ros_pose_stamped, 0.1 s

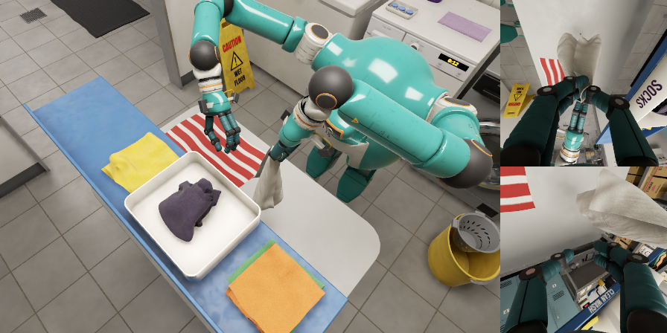R 516 -159 1130, 30 57 -77, -17 82 55, 29, tips 0 -23 146, 12 23 147, -12 23 147. L 492 2 1227, 11 -27 -96, 99 4 11, 0, tips 0 1 145, 12 -1 145, -12 -6 149. Base. Camera 845 239 1809, -41 -37 -83, -70 72 2
right_pose: {position: {x: 0.5164, y: -0.1591, z: 1.1297}, orientation: {x: -0.039, y: 0.939, z: 0.298, w: 0.170}}
right_gripper: {position: 0.0290}
right_thumb: {thumb_x: 0.0000, thumb_y: -0.0233, thumb_z: 0.1459}
right_index: {index_x: 0.0115, index_y: 0.0227, index_z: 0.1468}
right_middle: {middle_x: -0.0115, middle_y: 0.0228, middle_z: 0.1467}
left_pose: {position: {x: 0.4921, y: 0.0016, z: 1.2271}, orientation: {x: 0.692, y: 0.707, z: -0.057, w: 0.137}}
left_gripper: {position: 0.0000}
left_thumb: {thumb_x: 0.0000, thumb_y: 0.0005, thumb_z: 0.1446}
left_index: {index_x: 0.0115, index_y: -0.0009, index_z: 0.1453}
left_middle: {middle_x: -0.0115, middle_y: -0.0062, middle_z: 0.1485}
base: {forward: 0.0000, left: 0.0000, turn_left: 0.000}

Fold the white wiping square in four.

right_pose: {position: {x: 0.5147, y: -0.1610, z: 1.1223}, orientation: {x: -0.107, y: 0.923, z: 0.314, w: 0.197}}
right_gripper: {position: 0.0293}
right_thumb: {thumb_x: 0.0000, thumb_y: -0.0236, thumb_z: 0.1460}
right_index: {index_x: 0.0115, index_y: 0.0226, index_z: 0.1470}
right_middle: {middle_x: -0.0115, middle_y: 0.0231, middle_z: 0.1468}
left_pose: {position: {x: 0.4923, y: 0.0016, z: 1.2275}, orientation: {x: 0.692, y: 0.706, z: -0.056, w: 0.136}}
left_thumb: {thumb_x: 0.0000, thumb_y: -0.0283, thumb_z: 0.1238}
left_index: {index_x: 0.0115, index_y: 0.0204, index_z: 0.1321}
left_middle: {middle_x: -0.0115, middle_y: 0.0231, middle_z: 0.1306}
base: {forward: 0.0002, left: -0.0001, turn_left: 0.000}
